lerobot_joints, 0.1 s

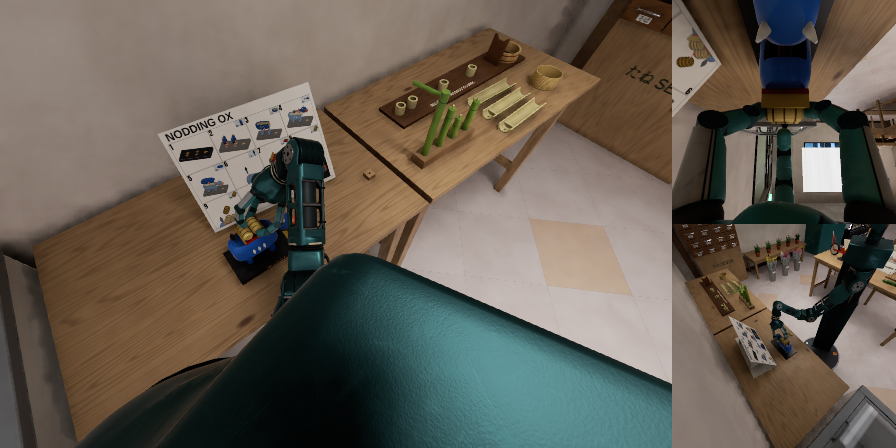R joints 62 33 88 36 -100 -159, 413 -304 152, 31 64 -71, -63 69 35, 37, tips 0 -30 152, 27 16 153, -16 9 149. Torso joints 667. Base. Head -64 58. Camera 60 -62 747, 23 -47 -85, -90 -44 0
{"j1.pos": 61.5, "j2.pos": 33.0, "j3.pos": 88.4, "j4.pos": 36.1, "j5.pos": -99.8, "j6.pos": -158.6, "grip.pos": 25, "thumb_x.pos": 0.0, "thumb_y.pos": -30.4, "thumb_z.pos": 152.3, "index_x.pos": 27.1, "index_y.pos": 15.7, "index_z.pos": 152.6, "middle_x.pos": -15.7, "middle_y.pos": 9.0, "middle_z.pos": 148.8, "t1.pos": 666.9, "forward.pos": 0.0, "left.pos": 0.0, "turn_left.pos": 0.0, "pan.pos": -63.8, "tilt.pos": 58.1}

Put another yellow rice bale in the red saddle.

{"j1.pos": 61.6, "j2.pos": 33.1, "j3.pos": 88.5, "j4.pos": 36.2, "j5.pos": -100.0, "j6.pos": -158.5, "grip.pos": 15, "thumb_x.pos": 0.0, "thumb_y.pos": -29.9, "thumb_z.pos": 151.8, "index_x.pos": 26.2, "index_y.pos": 14.7, "index_z.pos": 152.1, "middle_x.pos": -15.3, "middle_y.pos": 9.4, "middle_z.pos": 148.9, "t1.pos": 666.9, "forward.pos": 0.0, "left.pos": 0.0, "turn_left.pos": 0.0, "pan.pos": -63.8, "tilt.pos": 58.1}
